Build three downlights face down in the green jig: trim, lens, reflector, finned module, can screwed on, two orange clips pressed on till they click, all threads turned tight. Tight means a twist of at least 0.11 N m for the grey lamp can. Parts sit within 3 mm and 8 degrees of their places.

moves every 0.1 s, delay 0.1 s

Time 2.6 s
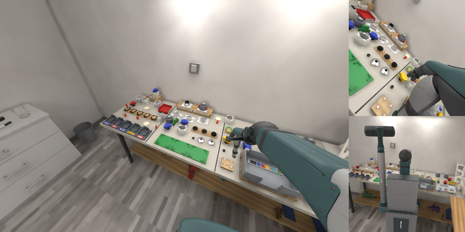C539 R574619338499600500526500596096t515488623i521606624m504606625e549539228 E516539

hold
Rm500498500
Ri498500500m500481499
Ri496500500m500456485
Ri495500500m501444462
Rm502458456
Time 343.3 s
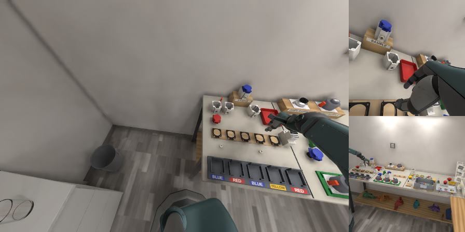C556 R624631323493600506566500575016t514525625i515569625m506543574e567542229 E576555

B500500567
R500500500 B500500559
B500500549
B500500537
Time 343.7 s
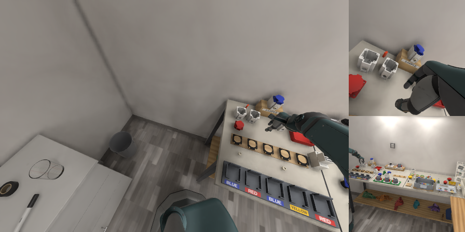C556 R624631323493600506566500575016t514525625i515569625m506543574e567542229 E576555

R501500499 B500500524
hold
R501500499
hold
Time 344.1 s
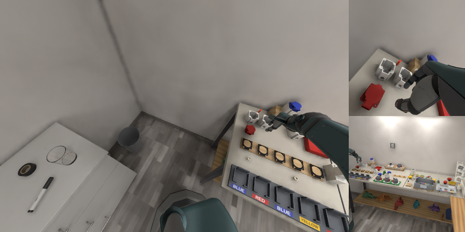C556 R624631323493600506566500575016t514525625i515569625m506543574e567542229 E576555

hold
hold
R506500511
R512500525500499500500
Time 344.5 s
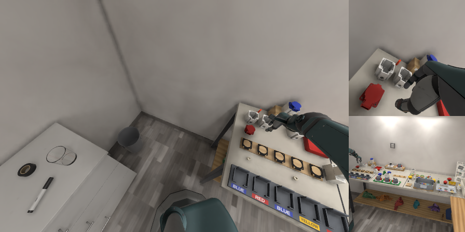C556 R624631323493600506566500575016t514525625i515569625m506543574e567542229 E576555

R519501538
R522500546500499500500
R525500550500499500500
R525500551
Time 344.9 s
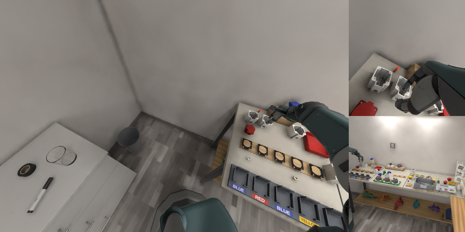C556 R631631337493600506565501576016t514525625i515569625m506543574e573550240 E576555

R525500550501499499500
R523500547501499499500
R519500539
R514500528
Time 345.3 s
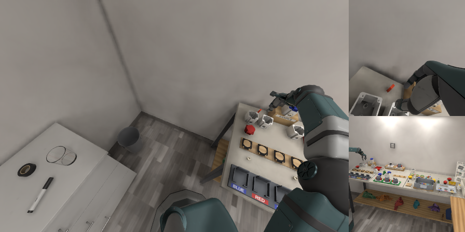C556 R641631357492600505564501577016t514525625i515569625m506543574e582570255 E576555

R507499515
R503499506501500499500
R500498501
hold
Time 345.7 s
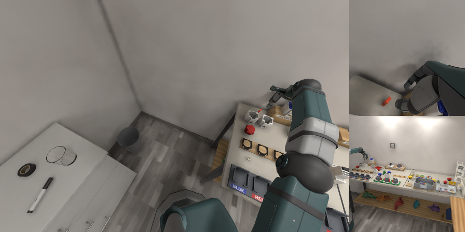C556 R644632365492600505563501577016t514525625i515569625m506543574e586584262 E576555

R500499500
hold
hold
R499516501503506503500
R498532503506512507500
